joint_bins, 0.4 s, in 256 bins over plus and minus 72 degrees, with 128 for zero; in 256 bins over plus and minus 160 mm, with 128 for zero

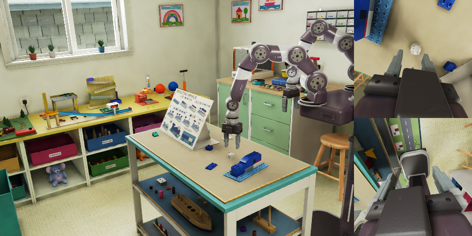R joints -30 27 20 114 0 20 31, 349 -21 165, 0 0 -100, 0 -100 0, 94. L joints 53 38 35 88 0 20 65, 289 494 80, 0 0 -100, 88 48 0, 49. Torso joints 741. Base. Camera -860 1507 731, 82 -49 -31, -53 -85 -5

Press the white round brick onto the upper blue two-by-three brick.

128 128 128 128 128 128 128 255 126 135 127 121 127 129 133 134 128 128 128 128
